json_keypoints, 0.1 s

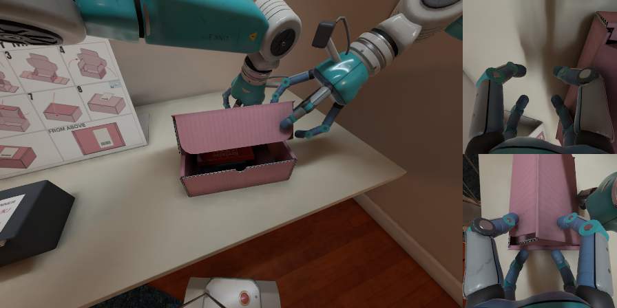R 430 -127 137, -7 67 -74, 85 -35 -40, 65, tips 0 -44 123, 39 0 123, 0 34 122, -34 0 122. L 550 -28 72, 29 26 -92, -44 -82 -36, 52, tips 0 32 123, 33 0 123, 0 -33 123, -33 0 124. Base. Head 2 46. Camera 166 -29 312, 69 5 -72, 4 -100 -3
{"right": {"points": [438.9, -206.9, 225.8, 394.2, -111.9, 153.8, 466.3, -141.4, 120.1], "thumb": [0.0, -44.4, 123.0], "index": [38.5, 0.0, 122.6], "middle": [0.0, 33.9, 121.8], "ring": [-34.0, 0.0, 121.9]}, "left": {"points": [516.1, -58.5, 183.2, 534.7, -57.3, 59.3, 566.2, 1.7, 85.4], "thumb": [0.0, 32.4, 123.0], "index": [33.0, 0.0, 123.3], "middle": [0.0, -32.8, 122.9], "ring": [-33.1, 0.0, 123.7]}, "base": [0.0, 0.0, 0.000], "head": [0.039, 0.799]}

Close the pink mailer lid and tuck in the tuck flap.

{"right": {"points": [437.3, -207.4, 224.1, 403.9, -114.0, 148.1, 464.8, -137.8, 124.0], "thumb": [0.0, -38.4, 122.5], "index": [33.6, 1.0, 122.0], "middle": [0.0, 33.5, 121.7], "ring": [-33.6, 0.0, 121.8]}, "left": {"points": [512.6, -61.7, 179.9, 530.6, -61.3, 55.4, 564.2, -0.2, 83.1], "thumb": [0.0, 35.3, 123.0], "index": [33.3, 0.0, 123.3], "middle": [0.0, -33.1, 123.0], "ring": [-33.6, 0.0, 123.9]}}
